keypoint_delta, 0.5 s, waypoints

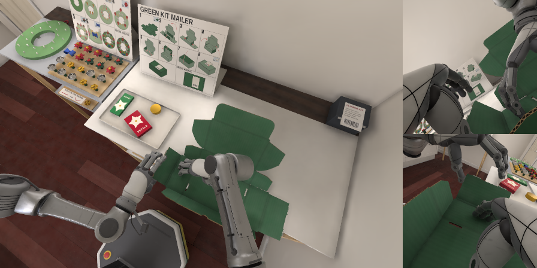R -46 719 120, -12 97 -22, -89 -1 46, 104, tips 7 -27 126, 25 125 126, 8 129 124, -11 130 121. L -185 655 160, 30 71 64, -30 71 -64, 83, tips 10 1 133, 25 -98 135, 7 -98 135, -11 -99 132. Base. Camera 728, -4 91 41, 100 4 0

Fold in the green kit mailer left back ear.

R499510499502497496501501495t499508503i500499500m498497502r499499500 L518488493502495505497505495t501492500i499501500m500500500r500500500 B500500500
